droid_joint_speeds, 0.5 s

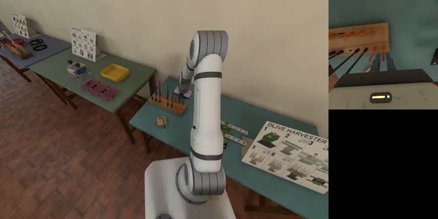R joints 6 40 106 -1 34 30, 584 -60 129, 1 -1 -100, -58 -81 0, 18. Torso joints 543. Base. Camera -2 141 808, 61 -7 -79, -12 -99 0

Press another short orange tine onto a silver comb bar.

[0.01, 0.00, 0.00, 0.03, 0.00, -0.03, 1.00, 0.000, 0.000, 0.000, 0.000]
